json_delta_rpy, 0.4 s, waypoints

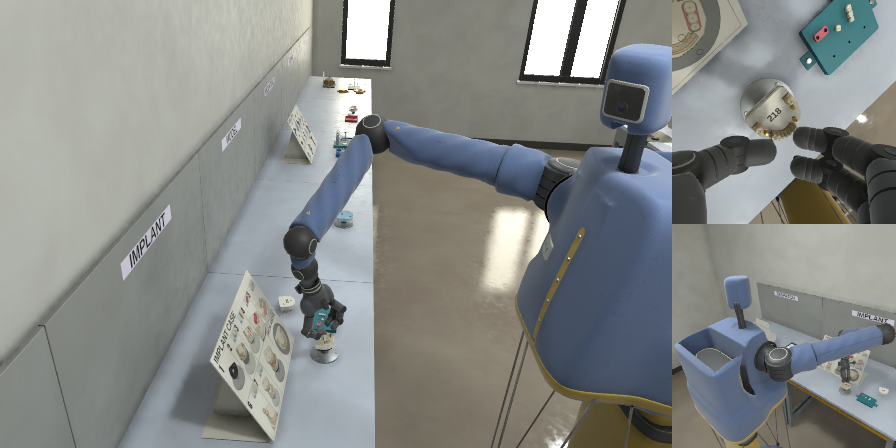R 672 -275 108, -26 -17 -95, -67 -68 30, 13, tips 0 -19 158, 15 17 160, -15 17 160. Base. Camera 607 1045 1139, 3 -89 -45, -100 -6 4

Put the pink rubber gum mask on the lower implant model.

{"arm": {"position": {"x": 5.2, "y": -21.6, "z": -1.1}, "rotation": {"roll": -4.8, "pitch": -7.8, "yaw": -30.7}, "thumb": {"thumb_x": 0.0, "thumb_y": -0.2, "thumb_z": 0.0}, "index": {"index_x": 0.0, "index_y": 0.2, "index_z": -0.1}, "middle": {"middle_x": 0.0, "middle_y": 0.1, "middle_z": -0.1}}}
